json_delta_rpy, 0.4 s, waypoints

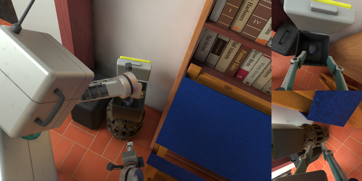R 614 56 345, 23 64 -73, 6 -76 -65, 30. L 660 253 502, 24 30 -92, 86 -50 6, 70. Camera 379 -377 1832, 20 42 -88, 96 -28 8

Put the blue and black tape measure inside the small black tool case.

{"done": true}
